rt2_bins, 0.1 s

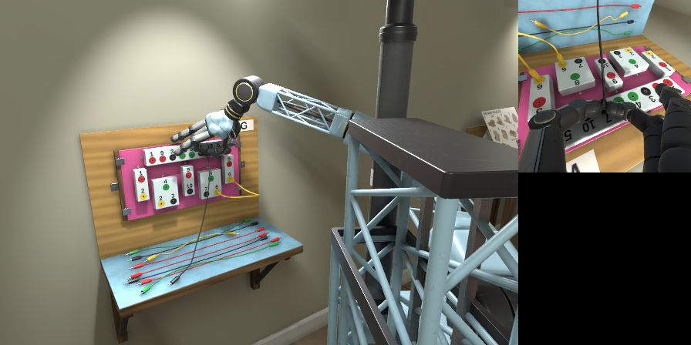R -485 750 1064, -58 28 -76, -77 -47 42, 4, tips 0 -16 158, 30 94 176, 0 11 161, -30 103 173. Base. Camera -316 -412 1342, 2 96 -29, 100 -2 -1

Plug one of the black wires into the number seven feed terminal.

0 128 128 128 128 128 128 255 128 122 132 128 128 128 128 138 135 128 127 129 128 128 128
